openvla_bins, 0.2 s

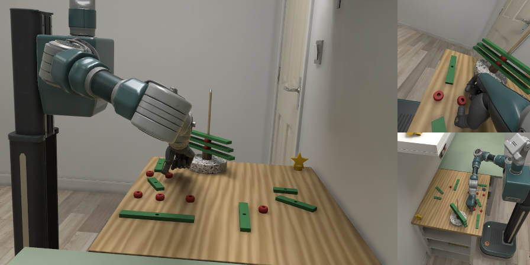R -94 128 1276, -31 91 28, 33 -17 93, 22, tips 16 21 107, 17 73 108, 7 44 74, -10 40 66, -22 39 59. Base. Camera 409, 5 -98 -21

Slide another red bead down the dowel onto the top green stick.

128 136 130 128 127 126 57 128 128 128 128 128 128 128 128 128 128 128 128 128 128 128 128 128 128
